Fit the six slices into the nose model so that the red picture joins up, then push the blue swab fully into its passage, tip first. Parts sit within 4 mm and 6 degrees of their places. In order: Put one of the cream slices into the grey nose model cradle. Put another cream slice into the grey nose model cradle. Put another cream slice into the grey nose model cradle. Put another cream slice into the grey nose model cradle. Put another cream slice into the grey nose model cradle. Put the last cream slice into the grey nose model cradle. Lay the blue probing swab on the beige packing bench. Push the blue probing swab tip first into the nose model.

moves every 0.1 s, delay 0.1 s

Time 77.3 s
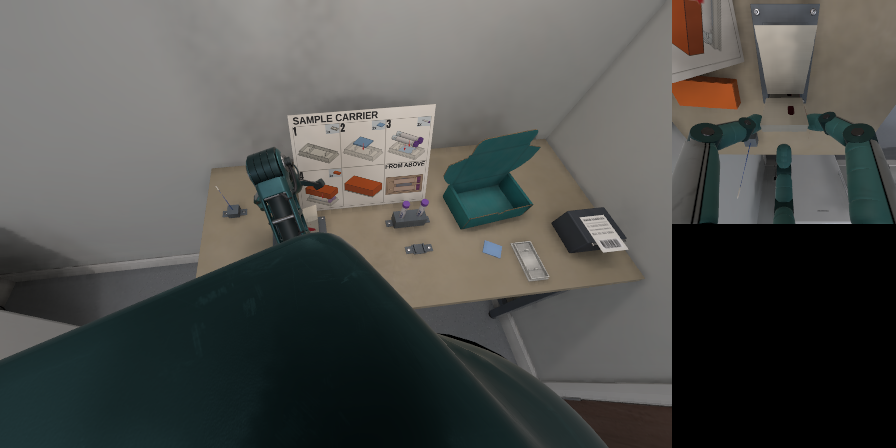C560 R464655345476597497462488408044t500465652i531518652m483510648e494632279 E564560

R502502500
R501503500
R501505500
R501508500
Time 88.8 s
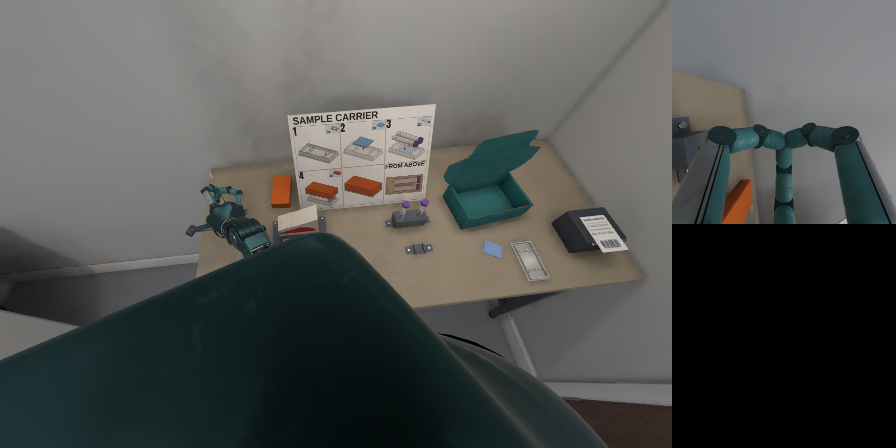C560 R417656363459510591555423533000t500493636i508504637m493504637e491638264 E564560

R501492496486510508500
R501494495486510508500
R502497494486511508500
R503499494485511507500
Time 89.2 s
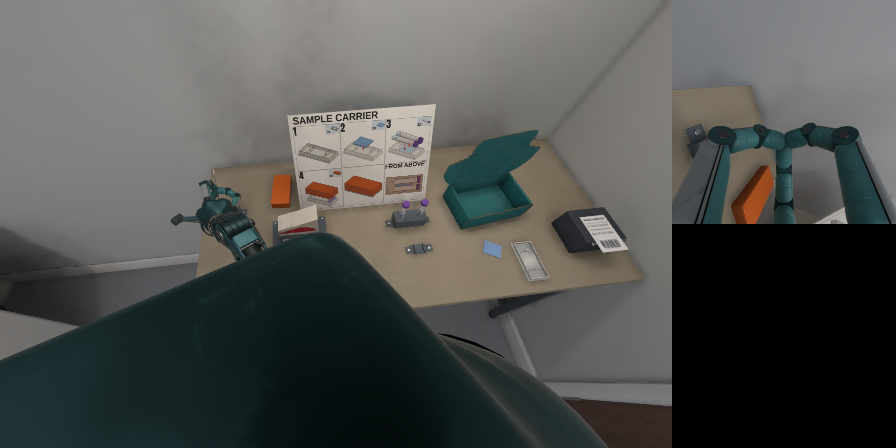C560 R418653361471525592568438538000t500493636i508504637m493504637e489638264 E564560

R504502494485511507500
R504504493486511507500
R505507492486511507500
R505508492486512506500
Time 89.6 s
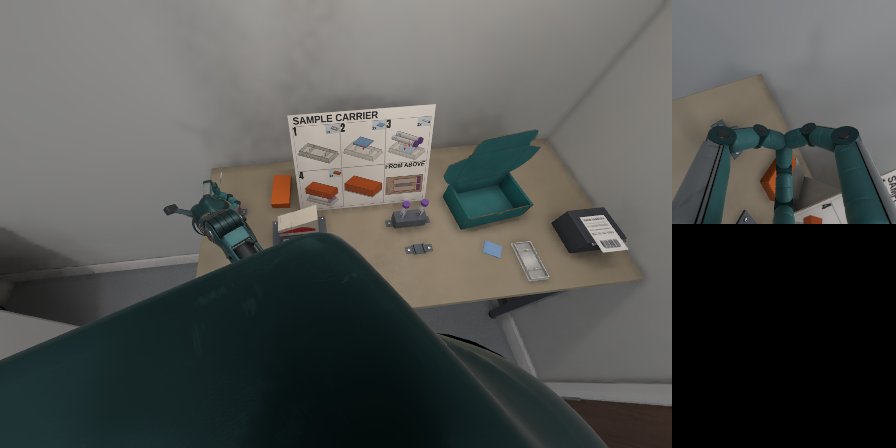C560 R420656358482542589580453538000t500493636i508504637m493504637e487637264 E564560

R505510492486512506500
R505511491485512506500
R506513491485512506500
R506513491486512506500
